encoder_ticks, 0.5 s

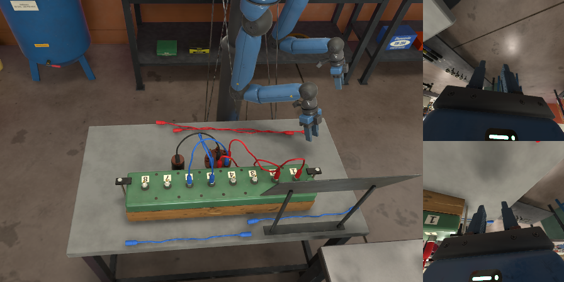R joints -11 -10 131 -9 -98 18, 435 -180 938, 42 -7 -91, 17 98 0, 36. L joints -1 -20 138 -5 -93 10, 382 228 931, 42 7 -90, -17 98 0, 36. Torso joints 706. Base. Camera 602 -1191 2038, -35 50 -79, 78 62 5
1920,1939,3538,1946,937,2255,36,2036,1819,3619,1995,990,2160,36,706,0,0,2048

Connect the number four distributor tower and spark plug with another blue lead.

1934,1990,3504,1945,884,2314,36,2036,1820,3617,1995,990,2160,36,706,0,0,2048
